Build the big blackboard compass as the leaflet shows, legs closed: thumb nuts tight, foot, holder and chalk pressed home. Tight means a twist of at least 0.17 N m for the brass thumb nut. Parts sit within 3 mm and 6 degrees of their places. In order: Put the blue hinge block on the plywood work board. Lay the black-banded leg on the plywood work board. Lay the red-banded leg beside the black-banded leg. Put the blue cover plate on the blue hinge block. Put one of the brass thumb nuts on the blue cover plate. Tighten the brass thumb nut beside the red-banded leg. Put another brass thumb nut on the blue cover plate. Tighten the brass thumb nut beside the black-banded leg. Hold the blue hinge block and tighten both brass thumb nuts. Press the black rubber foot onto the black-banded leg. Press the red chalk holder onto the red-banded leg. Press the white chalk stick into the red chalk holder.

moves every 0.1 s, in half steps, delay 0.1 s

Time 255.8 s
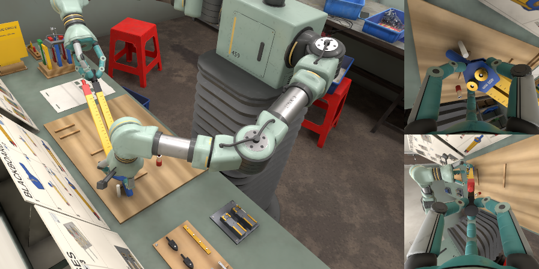C542 R432633455540564434515566574013t500485647i512507646m487507647e437598559 L462680401483593532401483495050t500539646i517489645m466479646e543624379

R511506490
R512508489t499518490i481489488m521485485 L502496501
R513510487t499520489i479488486m523484483
R515512484t499522488i477487484m525483481
R515512484t499521488
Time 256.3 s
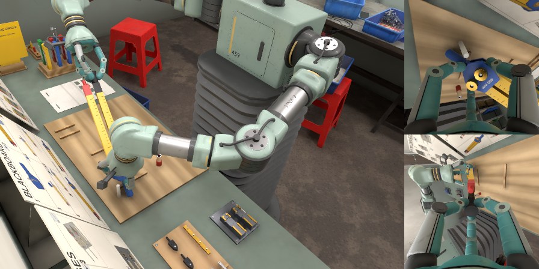C542 R433634455540564434515566573012t500486646i512507645m488507647e437598558 L462680401483593532401484495051t500538646i518489645m467478646e543624379

R503496499t499521488 L503496499502500501500
Ri477487484m527484481
R502496501
hold
hold
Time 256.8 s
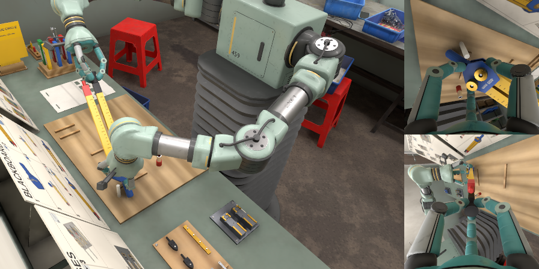C542 R433634454540564434515566574012t500486646i512507645m488507647e437598558 L462680400483593532401484495050t500538646i518489645m466478646e543624379

hold
Rt500519489i479488485m525485482
R502496501t500515492i484490490m520488487
R501494503
R502492504
R501490506
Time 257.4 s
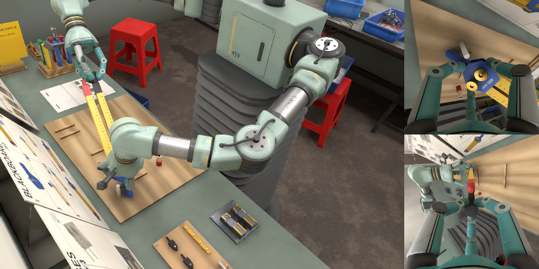C542 R433634454540564434515566574012t500486646i512507645m488508647e437598558 L462680400483593532401484495050t500539646i518489645m466479646e543624379

R501490506
R500490507t500517491i480489487m522486485
R498490506t500519489i478488485m524485483
R504498500t500521488i476486483m527484480 L504496500t500486496i496501499m514516494
R504498498
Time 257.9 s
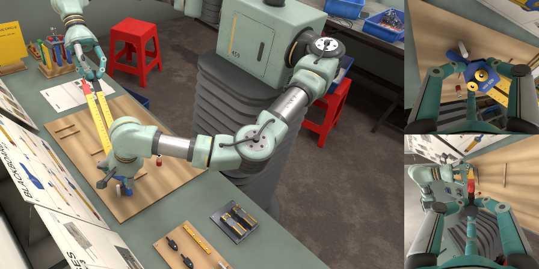C542 R432633455540564435515566574012t500486646i512507645m488507647e437598559 L462680401483593532401483495050t500539646i517490645m465479646e543624379

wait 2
R504496500
hold
Rt500512494i486492492m516490491
Rt500501499i498499499m502499499
Rt500499500i501501500m499501500
Rt500498500i502501500m498501500 L503494499
Rt500497500i503502500m498502500
Rt500493500i506503500m494504500
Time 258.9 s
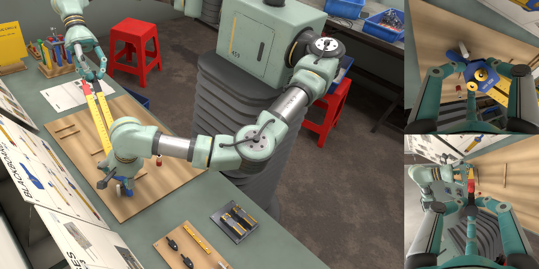C542 R433633455540564434515566574018t500483647i514508646m485509647e437598559 L462680401483593532401484495050t500539646i517489645m466479646e543624379

Rt500489499i510506500m490505499
Rt500492500i508505501
Rm495502500
hold
R501494503
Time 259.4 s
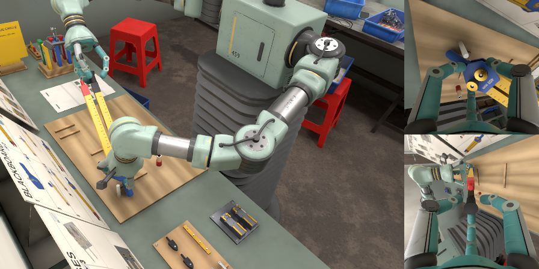C542 R433633455540564434515566574039t500472647i524514647m476514647e437598559 L462680401483593532401484495050t500539646i517489645m466479646e543623380

R497490508
R494480517
R492466531
R498454544
R520446555
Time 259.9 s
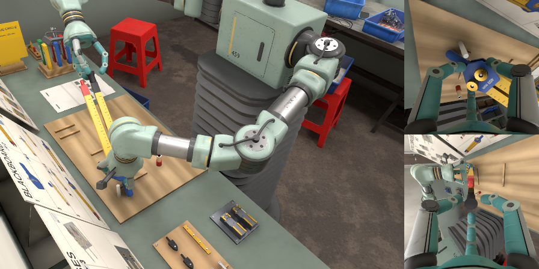C542 R431629459540564434515566573039t500472647i524514647m476514647e438597562 L462680401483593532401484495050t500539646i517489645m466479646e543623380

R544446558502496504500
R563448554504492509500
R561458541508482521500
R548470526514470535500
R529480511519458548500
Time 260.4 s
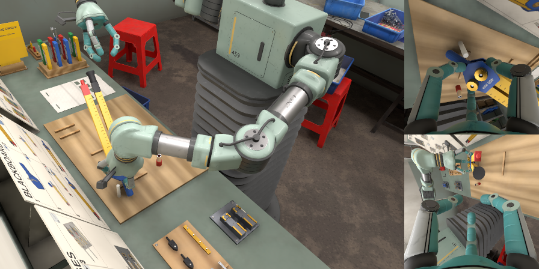C542 R440620470538570440503564576039t500472647i524514647m476514647e442593570 L462680401483593532401484495050t500539646i517489645m466479646e543623380

R513488501523450557500
R507492497525446561500
R507494497526444559500e486438429
R508494495530440554500
R508494495533438549500 Li497502499m515515494
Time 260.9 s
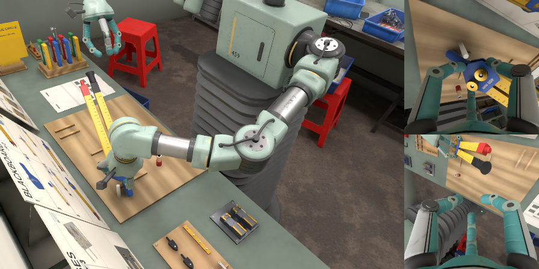C542 R441620470525590464455544578039t500472647i524514647m476514647e439585560 L462680401483593532401484495050t500539646i517489645m466479646e543623380

R508496495536436544500
R510500492535438541500
R519510486534444536500
R532526473525456528500
R547546459517470518500
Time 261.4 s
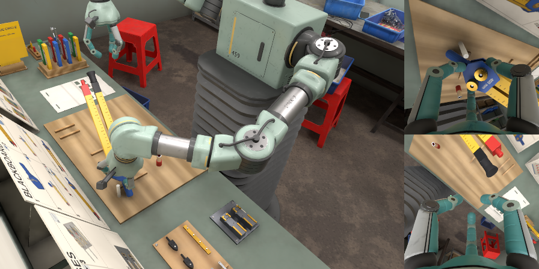C542 R442621469505600494417508555039t500472647i524514647m476514647e439571544 L462680401483593532401484495050t500539646i517489645m466479646e543623380

R560564446
R568578437504494505500
R573582433
R575584429
R577584430
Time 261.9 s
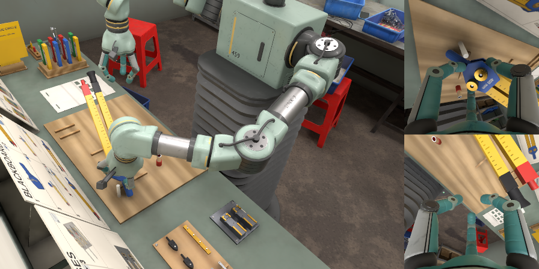C542 R454635457499600501412499547039t500472647i524514647m476514647e437573527 L462680401483593532401484495050t500539646i517489645m466479646e543623380

R577584430
R576584432
R574584431
R574584431
R574584431498500499500
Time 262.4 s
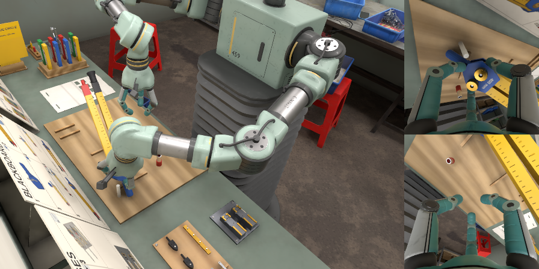C542 R469654443499600501412499547039t500472647i524514647m476514647e438584506 L462680401483593532401484495050t500539646i517489645m466479646e543623380

R573584433
R569582440
R558576449
R542562463
R524544480
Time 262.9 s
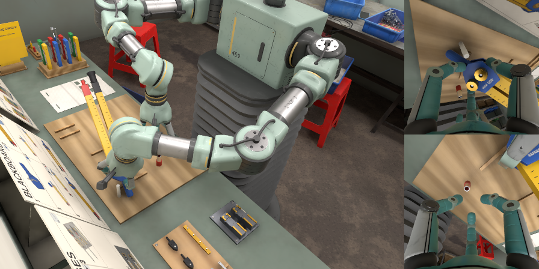C542 R484673429500600501412499547039t500472647i524514647m476514647e445598485 L462680401483593532401484495050t500539646i517489645m466479646e543623380

R510526492
R504512500
hold
hold
hold
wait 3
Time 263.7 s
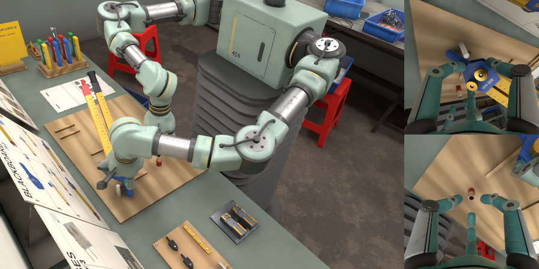C542 R485676427500600500412500547039t500472647i524514647m476514647e446601483 L462680401483593532401484495050t500539646i517489645m466479646e543623380

hold
R501498503
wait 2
R502508501t500505500i496497500m505497500
R502522501
R502540501t500505500i495497500m505497500
R502550501t500505500i495498500m505497500
R502544501t500502499i497499499m503498499
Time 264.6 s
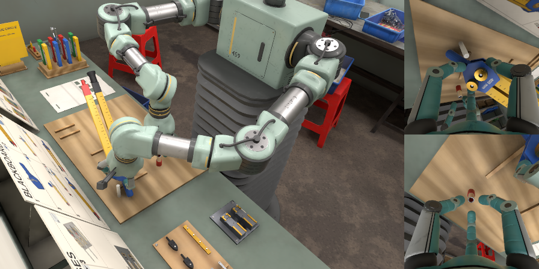C542 R485681427500600500412500547028t500478647i520511647m481511647e446605483 L462680401483593532401484495050t500539646i517489645m466479646e543623380

R503532502t500509497i489494495m511494495
Rt500503499i496498498m504498498
Rt500507497i492495496m509495496
Ri495497498
Rt500502499i497498499m503498499
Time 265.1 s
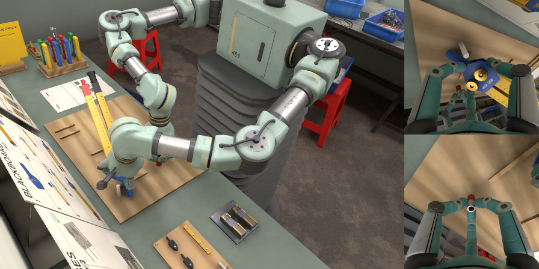C542 R485686427500600500412500547011t500485644i512507644m489506644e447608482 L462680401483593532401484495050t500539646i517489645m466479646e543623380

hold
hold
Rt500507498i492496496m508496496
Rt500513494i484491490m516491490
R502494501t500516491i480489486m520489486
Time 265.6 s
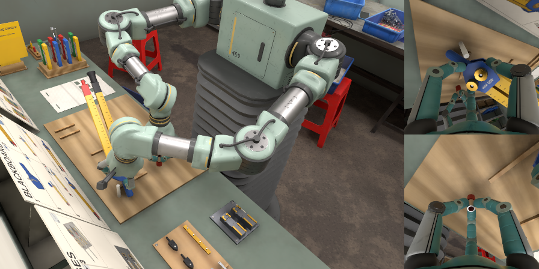C542 R485686427500600500412500547010t500486645i511506644m490506644e447608483 L462680401483593532401484495050t500539646i517489645m466479646e543623380

R502486501
R502466501i481489487
R501440503
R494412506m519489486
R485392509
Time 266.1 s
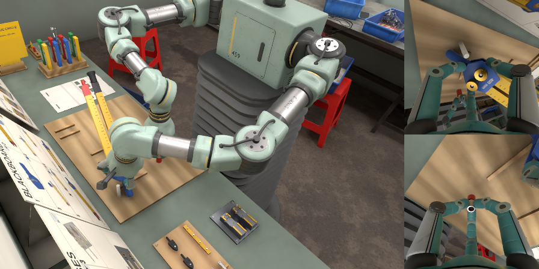C542 R485680427500600500412500547008t500487644i510506643m490506644e446605483 L462680401483593532401484495050t500539646i517489645m466479646e543623380

R472382518
R459380524
R450380530
R445382531
R444382533
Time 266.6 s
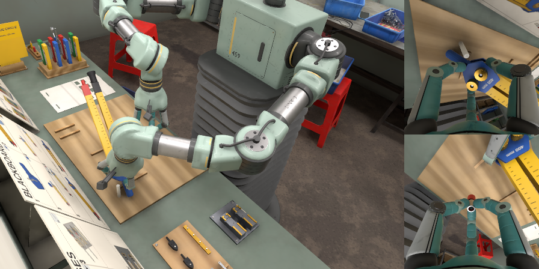C542 R476654432500600500412500547008t500487644i511506643m490506643e442585492 L462680401483593532401484495050t500539646i517489645m466479646e543623380

R442384532
R442384532
R445384531
R445384531
R445384531
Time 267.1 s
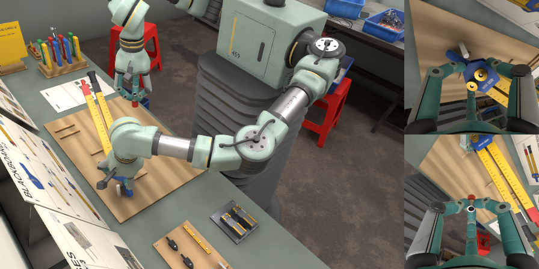C542 R464630438500600500412500547008t500487644i511506643m490506643e442570505 L462680401483593532401484495050t500539646i517489645m466479646e543623380

R442386532
R442390532498500499500
R441410534492500495500
R437438536483500489500
R432474540473500483500
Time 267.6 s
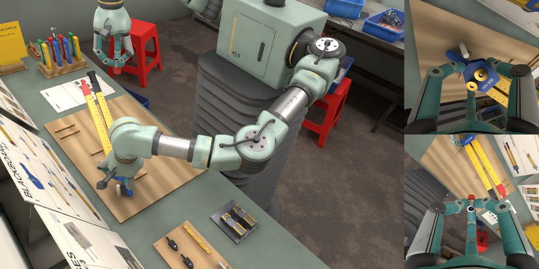C542 R451610445503600496412504547008t500487644i511506643m490506643e443560517 L462680401483593532401484495050t500539646i517489645m466479646e543623380

R428504542463500476500
R426522543458500473500
R424530544454500471500
R427532544454500471500
R427532544453498470500
